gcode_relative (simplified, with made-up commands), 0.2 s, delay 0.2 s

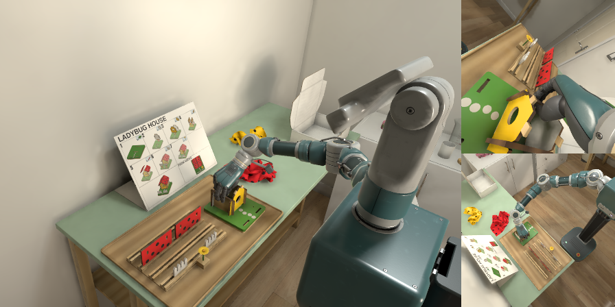R 579 -296 80, 21 7 -98, 3 100 8, 0, tips 15 40 123, 24 53 125, 8 55 125, -10 43 56, -22 42 51. Base. Camera -3 489 903, 49 -68 -54, -78 -62 7

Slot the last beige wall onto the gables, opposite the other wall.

G91 G1 X1.1 Y0.1 Z5.0
M100 (thumb) -3.9 -17.4 12.8
M100 (index) 3.0 10.8 5.6
M100 (middle) 1.7 8.8 5.5
